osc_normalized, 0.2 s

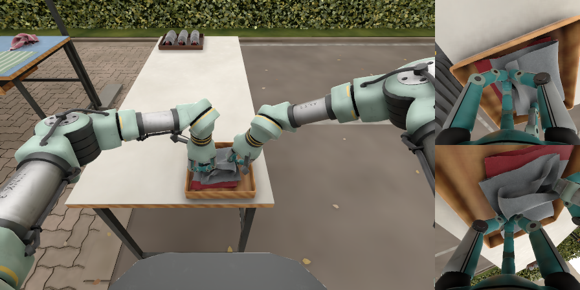R 581 -59 875, 26 31 -91, 58 70 41, 0, tips 0 -8 148, 7 5 149, -4 6 148. L 547 55 872, 10 6 -99, 98 18 11, 2, tips 0 12 145, 6 -3 143, -7 -5 144. Base. Head 0 45. Camera 109 0 1422, 70 0 -71, 0 -100 0

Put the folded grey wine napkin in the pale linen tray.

[-0.008, -0.007, -0.011, 0.000, 0.000, 0.000, 0.82, 0.000, 0.000, 0.000, 0.000, 0.000, 0.000, 0.000, 0.000, 0.000, -0.012, 0.001, -0.011, 0.000, 0.000, 0.000, 1.00, 0.000, 0.000, 0.000, 0.000, 0.000, 0.000, 0.000, 0.000, 0.000, 0.000, 0.000, 0.000, 0.000, 0.000]
